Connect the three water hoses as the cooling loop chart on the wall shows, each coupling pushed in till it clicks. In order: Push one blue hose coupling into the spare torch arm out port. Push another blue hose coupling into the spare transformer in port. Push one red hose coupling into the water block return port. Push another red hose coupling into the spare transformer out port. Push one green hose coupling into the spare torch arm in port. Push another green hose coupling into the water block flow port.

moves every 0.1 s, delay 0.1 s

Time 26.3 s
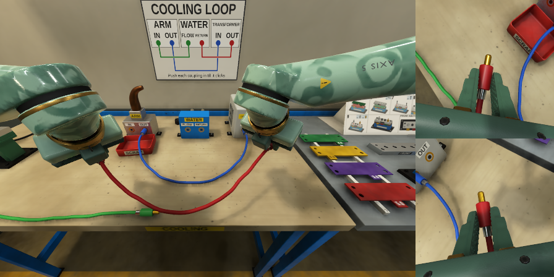C535 R544561326543579543572500430017e588503283 L430560314458581542570500571017e386506267 E500535

B505476500
B507465500
R503500500 L503499499 B509455500
B510447500
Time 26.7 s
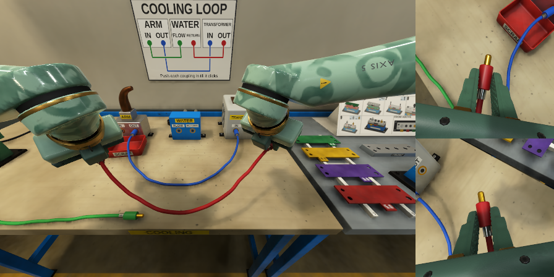C535 R544561326543579543571500430017e586503283 L430560314458581542570500571017e384506266 E500535

B511442500
B512439500
B512439500
B512443500
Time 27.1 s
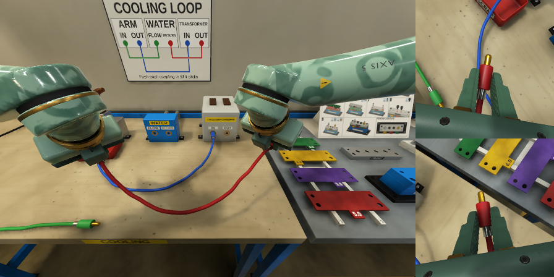C535 R544561326543579543571500430017e588503283 L430560314458581542570500571017e386506267 E500535

B511449500
B508456500
B506467500
B504479500
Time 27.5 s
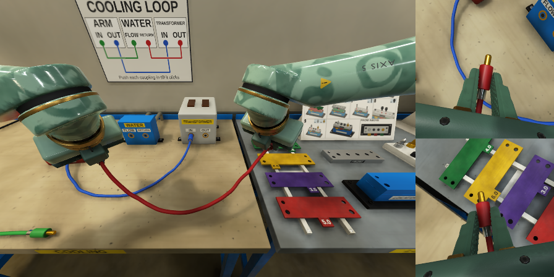C535 R544562327542580543571500430017e587503283 L430560314458580542570500571017e385506267 E500535

B502491499
hold
hold
hold
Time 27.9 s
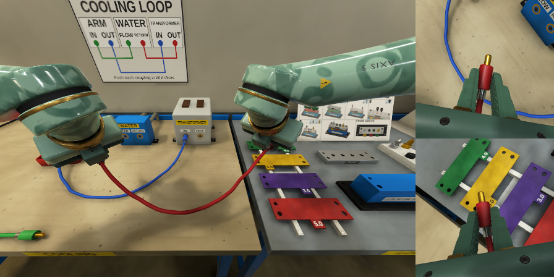C535 R544561326543579543571500430017e588503283 L430560314458581542570500571017e386506267 E500535

hold
hold
hold
R492502502500497500500 L500502505500503500500
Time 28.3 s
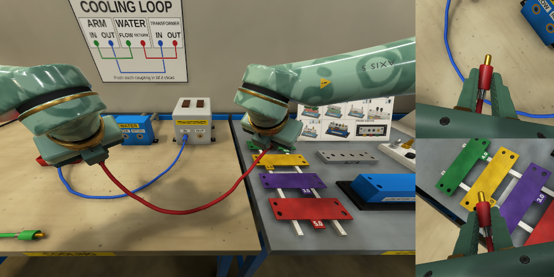C535 R544561326543579543571500430017e588503283 L430560314458581542570500571017e386506267 E500535

R482505506500493500500 L499505511500507500500
R472507509500489500500 L498508518500511500500
R465509511500485500500 L498510522500514499500
R462511513500484500500 L498512525501515499500
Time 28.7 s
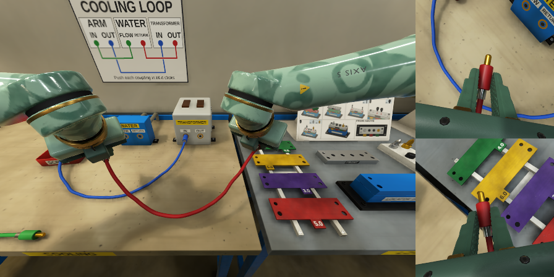C535 R533565330536579549582499442017e581506287 L430564321465581547580500559017e383510267 E500535

R459512514500483501500 L497512527501516499500
R458512514500483501500 L497512527500517499500
R458511514501483501500 L498512527501517500500e489520499
R458511514501482501500 L498512527501517500500
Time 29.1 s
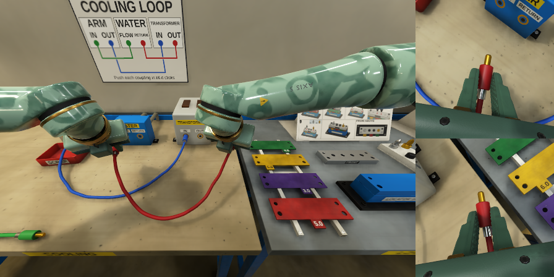C535 R515570337523579556593499464017e571511293 L428569334477581555593500538017e379517267 E500535

R459512514500482501500 L498512528501517499500
R461512516500483501500 L498512527501517499500
R464512519501484501500 L499511526501516499500
R472512522501485501500 L499509523501514499500
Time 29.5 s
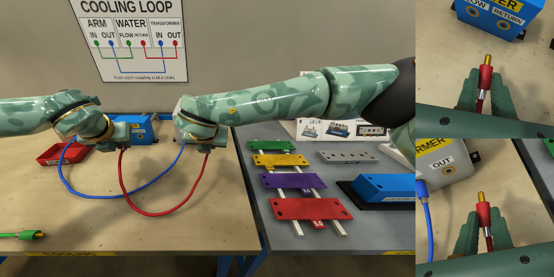C535 R500575344509580560599499486017e565516296 L427574344490581558599500517017e377522267 E500535

R480511523501488501500 L500507520501512500500
R489508520501492501500 L500506517500508500500
R496506515 L500505514500504500500
R499504510500499500500 L500503509
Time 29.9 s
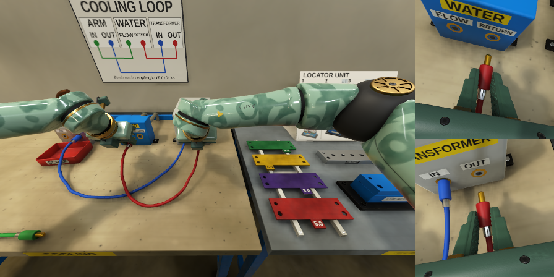C535 R492580353500579561600500501017e560525299 L427578354499581559600500501017e378526269 E500535

R500501506 L500501505e503496503
R500500502 L501500502e502495501
hold
hold
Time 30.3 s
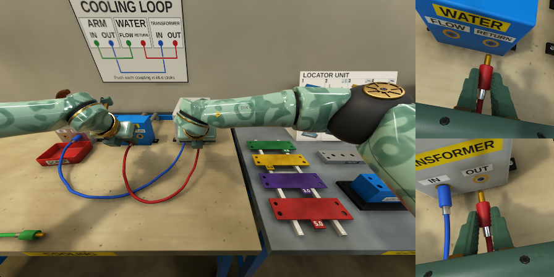C535 R492581355500579561600500501017e559525299 L427579355499580559600500501017e379525270 E500535

hold
R501501504 L500502503
R502504507 L500505506
R501506508 L501506507
R501505508 L501505507
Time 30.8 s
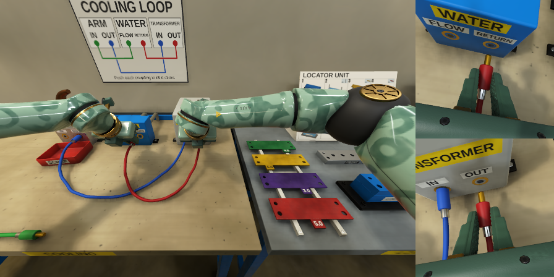C535 R492582357500580561600500501017e559526299 L427580357499581559600500501017e380525271 E500535

R501502507500501500500 L501502506
R500500506 L500500506
R500499505 L500499506
R500499506 L500500505
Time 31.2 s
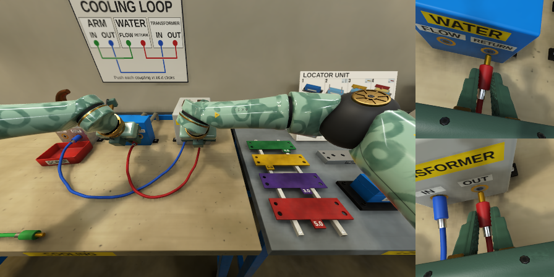C535 R492583361500580560600499500017e558528300 L427581361499581559600500501017e382526274 E500535

R500499507 L500499507
R500499509 L500499509
R500499512501500500500 L500500511
R500500514 L500500514
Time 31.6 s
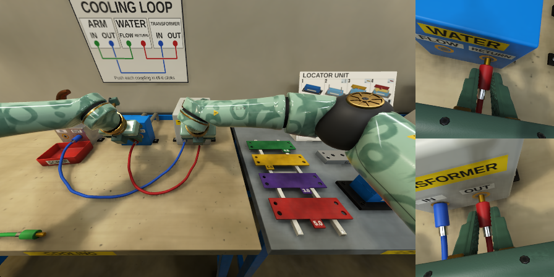C535 R492584364500580560600499500017e556530301 L427581364499581559600500501017e384526276 E500535

R500500514 L500500514
R500500517 L499500517
R499500517 L499501517
R500500512 L500500512
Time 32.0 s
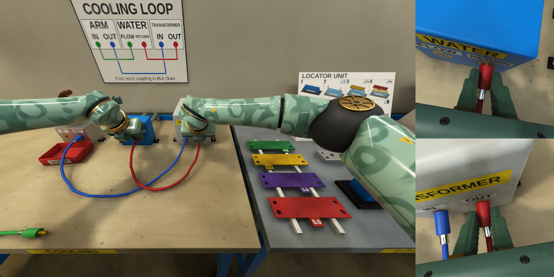C534 R492584367501581559600499499017e554531301 L427582367499582557600500501017e385526279 E500535

R500500505 L499500505
R500500499 L499500498
R500499497 L500500497
hold
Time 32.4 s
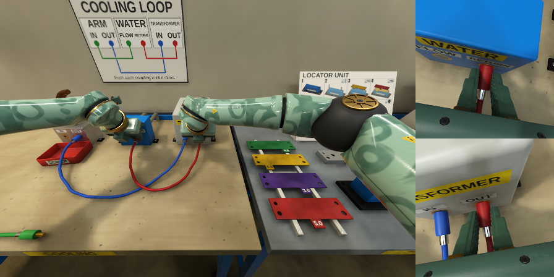C535 R492584365500580560600499500017e556530300 L427581365499581559600500501017e384525276 E500535

hold
hold
hold
R500499499500500500519 L500499499500500499519
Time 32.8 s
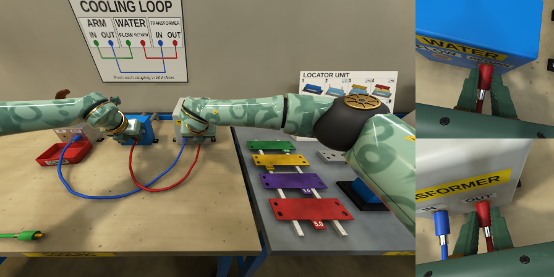C535 R492584365500579561600500500017e556530300 L427581365499580560600500501017e384525276 E500535

R501497499 L500498499
R501490494 L499491494
R503482488500501500500 L499482488
R507478480500505500500 L496478481500495501500e492493488
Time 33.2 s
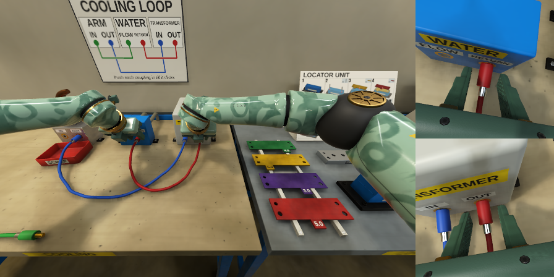C535 R493580363500580561600500500036e557527299 L427578363500580560600499501036e382524274 E500535

R511480475500510500504 L493480476500490501504e493492488
R513485475500515500500 L491486477500486500500
R513490477500517500500 L491490479500484500500
R514494479499518499500 L490494480499483501500
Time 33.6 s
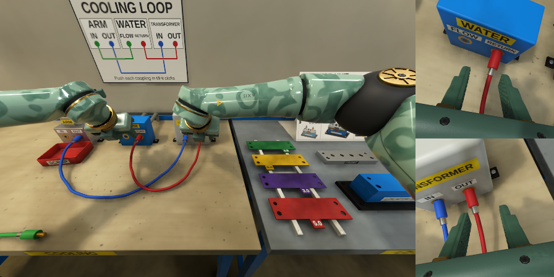C535 R497574354510579560599501483040e559521298 L424572354490580559599499517040e380522270 E500535

R515496479499518499505 L490496480499482501505
R515497478500518500500 L490497479500482501500
R515498478500519500500 L490497479500482501500
R516499478499519500500 L489498480500482501500
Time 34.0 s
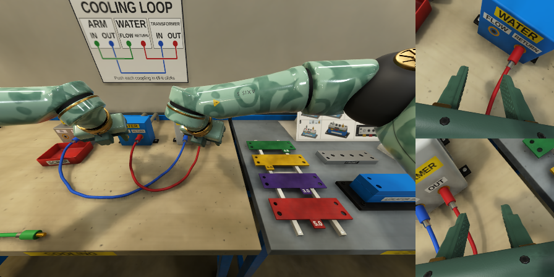C535 R503572345525579555591501458045e558515296 L419570345475580555591500542045e380518268 E500535

R516500479499518500505 L489499480500482501505
R516500479499518499500 L489500479499482500500
R516501478500519499500 L489500480499482500500e501497499
R516502478500519500500 L488501480500482501500e502497500
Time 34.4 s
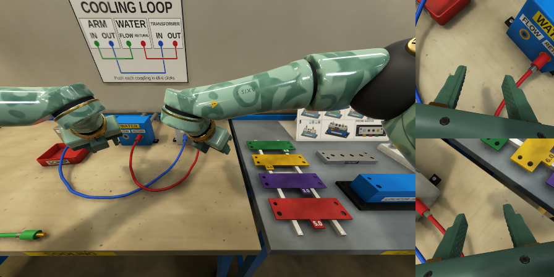C535 R510572336539580546576501435050e557512294 L415570337462580546576500565050e381514267 E500535

R516501480499518500505 L488501480500483501505e502496499
R516500479499518500500 L489500480500483501500e502495499
R516501478500518500500 L489501480499482501500e501497500
R516501479500518500500 L489501480499482501500
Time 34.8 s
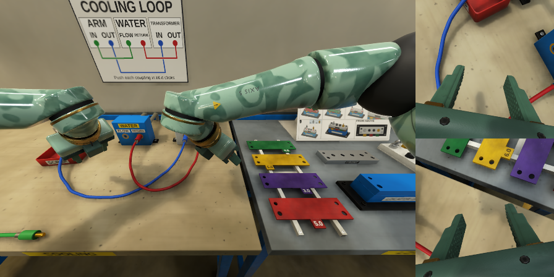C535 R517572326550580534555501417055e558510294 L410571328450580534557500582055e381513266 E500535

R516502480499518499505 L489502480500482501505
R516501479499518499500 L489501480500483501500
R516501479500518500500 L488501480500483500500
R516501480500518500500 L489501480500483500500
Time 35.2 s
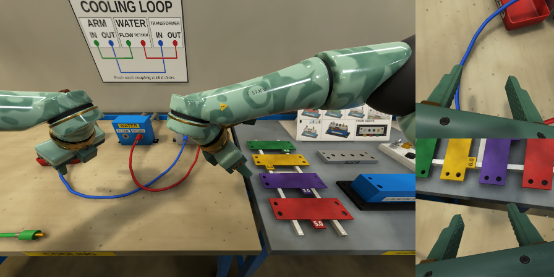C535 R525573316558580517527501404060e561510294 L404572318442580518530500595060e381511264 E500535

R515501481499517500504 L490501481499484501504
R513501483499514500500 L491501485499486501500
R510500486500512500500 L493500488500489500500
R507500490500509500500 L495500490500492500500
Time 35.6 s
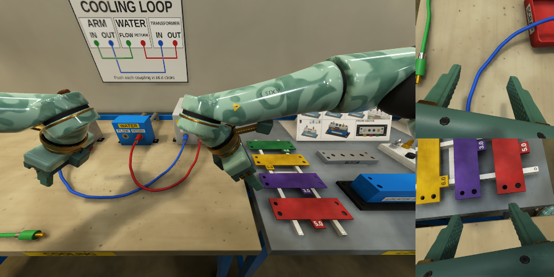C535 R530573309560580504505501400064e566512294 L400572311440580506509500600064e380511263 E500535

R505500493500506500500 L496500493500494500500
R503500496 L498500496
hold
hold
